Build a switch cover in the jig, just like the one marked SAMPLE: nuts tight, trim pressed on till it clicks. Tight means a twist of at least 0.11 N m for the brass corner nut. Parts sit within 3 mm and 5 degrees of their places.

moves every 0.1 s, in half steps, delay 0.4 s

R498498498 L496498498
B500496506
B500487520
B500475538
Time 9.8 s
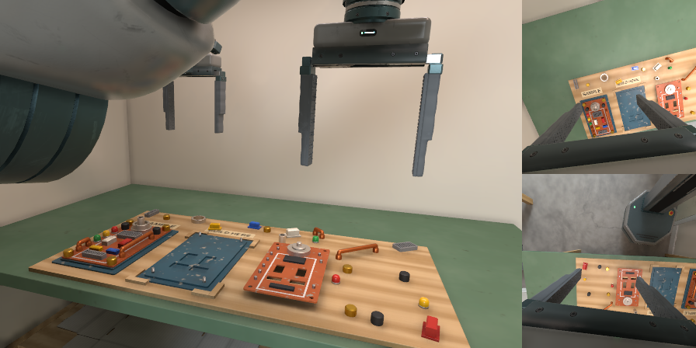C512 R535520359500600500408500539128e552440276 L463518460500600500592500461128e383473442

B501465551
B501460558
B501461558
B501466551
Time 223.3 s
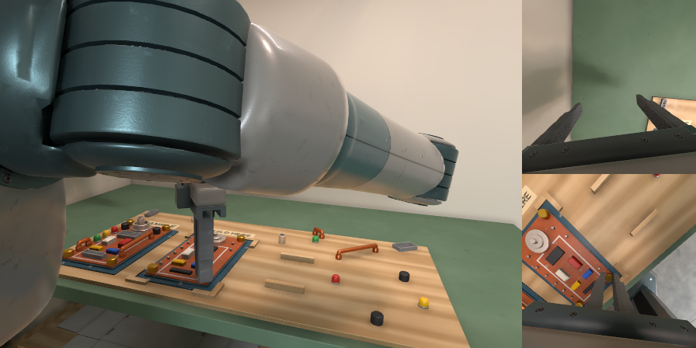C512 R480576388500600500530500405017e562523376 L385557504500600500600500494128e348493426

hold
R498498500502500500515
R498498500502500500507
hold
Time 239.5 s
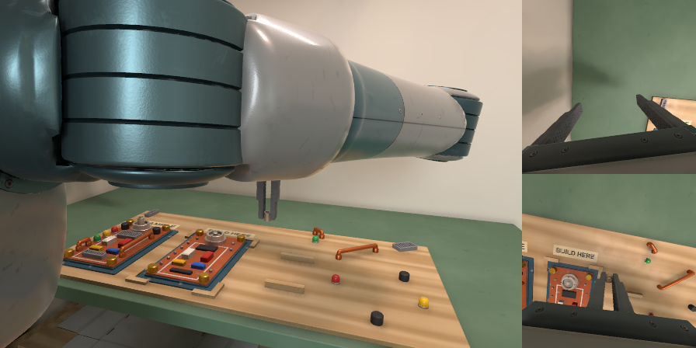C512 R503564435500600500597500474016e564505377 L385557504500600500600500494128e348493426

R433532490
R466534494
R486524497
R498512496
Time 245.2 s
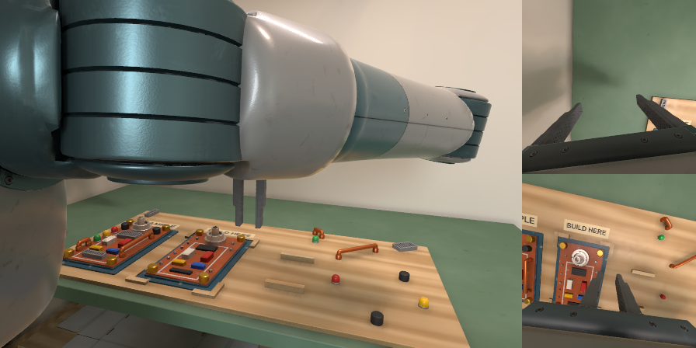C512 R504563417500600501597500475032e572505367 L385557504500600500600500494128e348493426

R614512425
R606526430
R575544449
R542554471
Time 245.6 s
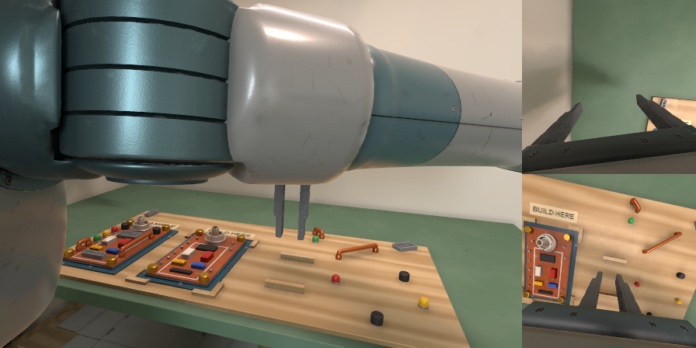C512 R524564404500600500597501474032e585504345 L385557504500600500600500494128e348493426

R515548489
R504534498
R498518498
hold
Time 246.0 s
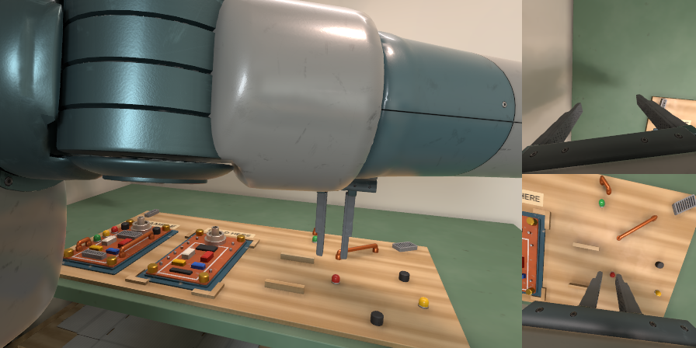C512 R539570395499600500597501475032e591505327 L385557503500600500600500494128e348493426

hold
R498498498
hold
hold
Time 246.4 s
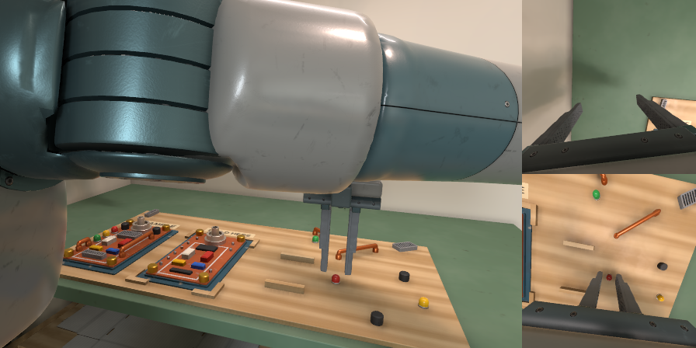C512 R539575395500600500597500474032e591506327 L385557504500600500600500494128e348493426

hold
hold
hold
R496496498
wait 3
R498508494
R499518488
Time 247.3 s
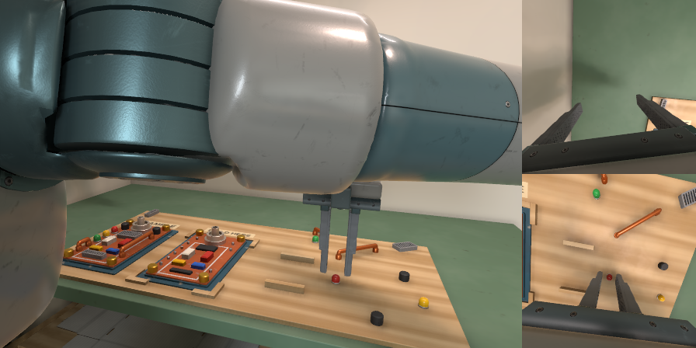C512 R539575395500600500597500474032e591506327 L385557504500600500600500494128e348493426

R499524488
R500520492
R498512496
R498506498
hold
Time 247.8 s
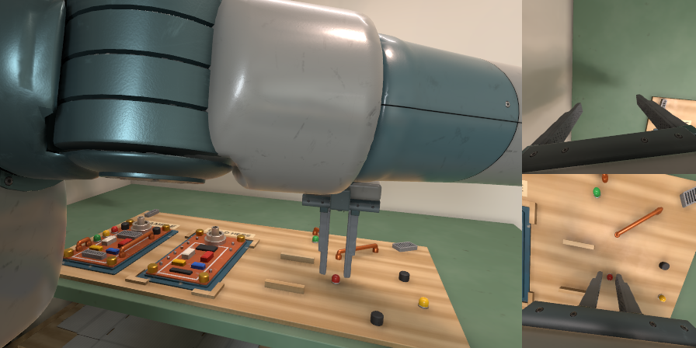C512 R539577394500600500597500474032e591507326 L385557504500600500600500494128e348493426

hold
R498498498500500500469
hold
hold
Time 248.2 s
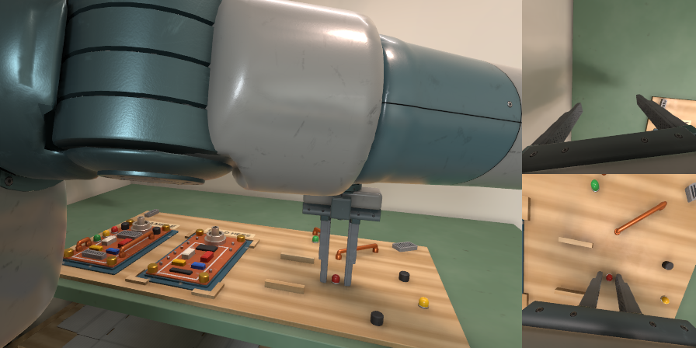C512 R539579393500600500597500474032e591507326 L385557504500600500600500494128e348493426

hold
hold
R498498498
R498500498
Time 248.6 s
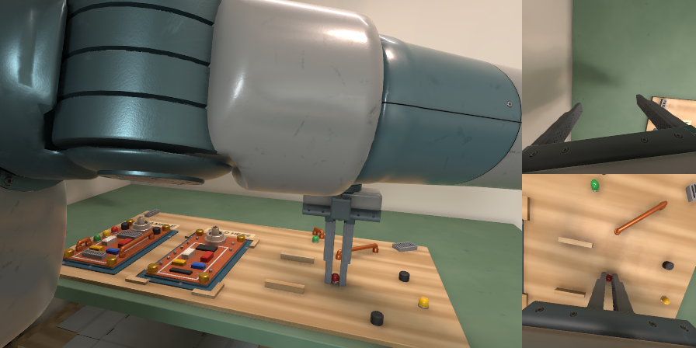C512 R539579393500600500597500474015e591507326 L385557504500600500600500494128e348493426

Re500494504
hold
hold
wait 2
R498478498
